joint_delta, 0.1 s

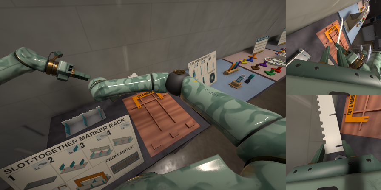R joints 83 1 -93 81 69 -107 -2, 566 36 227, 68 -13 -72, -66 -54 -52, 54. L joints 92 39 -89 64 -66 74 -38, 608 158 322, 12 -77 -63, -55 -58 60, 24. Torso joints 396. Base. Camera 125 -21 629, 66 -18 -73, -26 -97 0

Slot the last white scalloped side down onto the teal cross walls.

R523492501567464503531491 L513486518504528504573500 T499 B500500500
